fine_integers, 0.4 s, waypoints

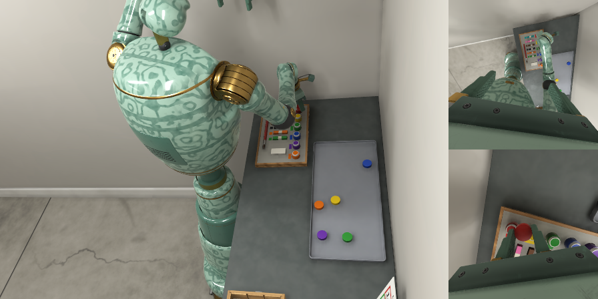R 474 -175 77, 14 -10 -99, -61 -79 0, 33. L 346 -47 637, 0 0 -100, 0 -100 0, 110. Base. Camera -741 -917 1390, 48 51 -72, 53 -82 -23
47433,-17469,7683,29117,-9933,2528,3348,34557,-4731,63713,31413,9,-11,11000,0,0,0

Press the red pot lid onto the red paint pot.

49220,-15089,6901,29311,-9519,2538,2293,34520,-4753,63718,31409,7,-19,11000,0,6,-1
